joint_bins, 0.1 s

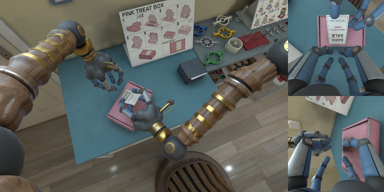R joints -10 72 -120 95 0 -87 -30, 618 292 147, 88 28 -38, -47 41 -78, 69, tips 0 -44 179, 45 0 179, 0 44 179, -44 0 179. L joints 44 87 -116 66 118 -76 14, 724 357 138, -27 -26 -93, -96 4 27, 29, tips 0 24 179, 24 0 179, 0 -25 179, -25 0 179. Torso joints 458. Base. Camera 384 326 763, 35 -13 -93, -31 -95 2

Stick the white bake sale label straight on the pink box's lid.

128 127 128 128 130 128 127 90 128 128 128 128 128 128 128 128 128 128 128 128 130 128 127 136 126 132 133 39 128 128 128 128 128 128 128 128 128 128 128 128 128 128 128 128
